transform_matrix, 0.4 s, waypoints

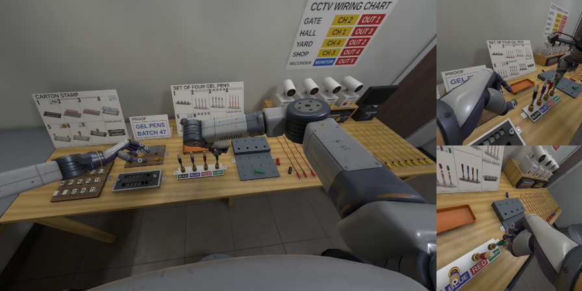R 540 -51 137, 0 0 -100, 53 -85 0, 3, tips 15 38 124, 23 55 126, 6 57 125, -10 43 56, -22 42 51. L 534 249 174, 3 -73 -68, -92 24 -30, 10, tips 15 -29 124, 15 -64 125, 7 -44 74, -10 -40 66, -21 -39 60. Base. Head -7 49. Camera 128 -9 657, 66 -8 -75, -12 -99 0
right matrix: 0.848 0.529 0.000 0.540 0.529 -0.848 0.003 -0.051 0.002 -0.002 -1.000 0.137; gripper: 0.003; thumb: 0.015 0.038 0.124; index: 0.023 0.055 0.126; middle: 0.006 0.057 0.125; ring: -0.010 0.043 0.056; little: -0.022 0.042 0.051
left matrix: -0.386 -0.922 0.029 0.534 -0.636 0.243 -0.732 0.249 0.668 -0.301 -0.681 0.174; gripper: 0.010; thumb: 0.015 -0.029 0.124; index: 0.015 -0.064 0.125; middle: 0.007 -0.044 0.074; ring: -0.010 -0.040 0.066; little: -0.021 -0.039 0.060
base: 0.000 0.000 0.000
head: -0.120 0.849

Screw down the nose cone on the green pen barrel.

right matrix: 0.848 0.530 0.000 0.540 0.530 -0.848 0.004 -0.052 0.002 -0.003 -1.000 0.138; gripper: 0.008; thumb: 0.014 0.034 0.124; index: 0.024 0.058 0.126; middle: 0.006 0.060 0.125; little: -0.021 0.041 0.051
left matrix: -0.386 -0.922 0.029 0.533 -0.636 0.243 -0.732 0.249 0.668 -0.301 -0.681 0.175; middle: 0.006 -0.044 0.073
